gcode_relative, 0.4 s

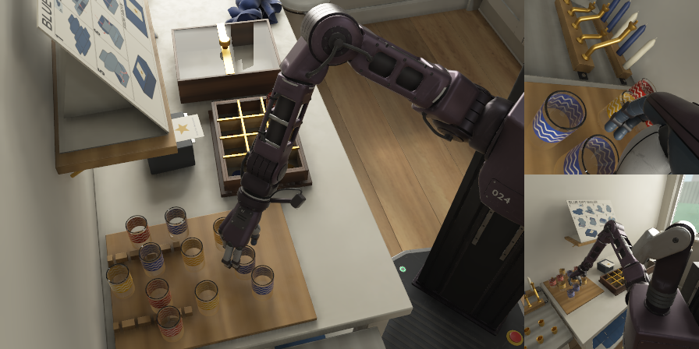R 458 -389 91, 0 0 -100, 100 4 0, 52, tips 13 7 105, 20 71 106, 5 71 105, -8 33 56, -18 33 50. Base. Camera 900 -5 1102, -49 -37 -79, -61 79 0

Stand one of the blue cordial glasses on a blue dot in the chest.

G91 G1 X0.7 Y-0.3 Z-17.0 A0.1 B0.2 C0.0 S29.0
M100 (thumb) 0.5 10.0 -1.9
M100 (index) -1.0 -3.6 -0.9
M100 (middle) 0.0 -3.9 -1.9
M100 (ring) 0.0 0.0 -3.1
M100 (little) -0.6 -0.1 -1.3
